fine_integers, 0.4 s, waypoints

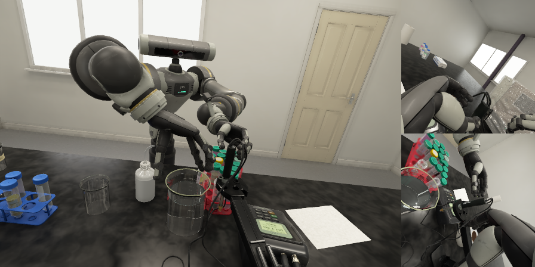R 729 -416 271, 41 -11 -91, 26 97 0, 80, tips 13 -8 104, 17 83 106, 3 86 106, -10 86 102, -24 85 87. L 725 -270 280, 53 -82 -21, -84 -53 -7, 27, tips 12 -20 104, 18 -59 106, 4 -59 105, -11 -59 102, -23 -61 92. Camera 974 -623 475, -66 66 -37, 67 73 10
72875,-41595,27117,3509,26828,-770,8015,1299,-824,10386,1742,8259,10622,316,8642,10550,-1045,8648,10249,-2356,8504,8738,72472,-27015,27960,17922,-10582,15119,2695,1242,-1958,10447,1799,-5914,10552,352,-5911,10542,-1070,-5950,10236,-2310,-6134,9193

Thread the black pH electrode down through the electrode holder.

69917,-43305,28881,3514,26826,-748,8060,1300,-850,10444,1764,8610,10490,321,8658,10549,-1040,8665,10246,-2304,8581,8676,69347,-22165,30731,17927,-10590,15115,3460,1235,-1445,10448,1801,-6444,10554,350,-6442,10545,-1071,-6489,10240,-2308,-6649,9197
